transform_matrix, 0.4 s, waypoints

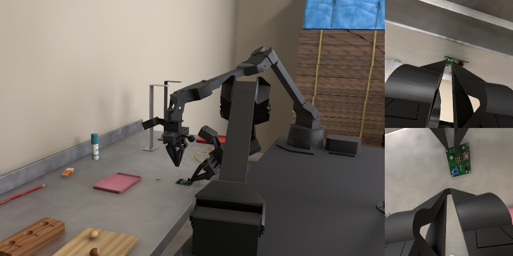R 405 -70 53, 0 1 -100, -13 99 1, 7. L 336 -56 21, 78 3 -62, -6 100 -3, 9. Camera -74 901 417, 39 -89 -23, -91 -41 3
right matrix: -0.992 -0.127 -0.005 0.405 -0.127 0.992 0.012 -0.070 0.003 0.012 -1.000 0.053; gripper: 0.007
left matrix: -0.619 -0.060 0.783 0.336 -0.057 0.998 0.032 -0.056 -0.783 -0.025 -0.622 0.021; gripper: 0.009

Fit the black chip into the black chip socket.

right matrix: -0.990 -0.139 -0.004 0.380 -0.139 0.990 0.016 -0.039 0.002 0.017 -1.000 0.037; gripper: 0.003
left matrix: -0.620 -0.062 0.782 0.335 -0.057 0.998 0.033 -0.056 -0.782 -0.024 -0.623 0.021; gripper: 0.006
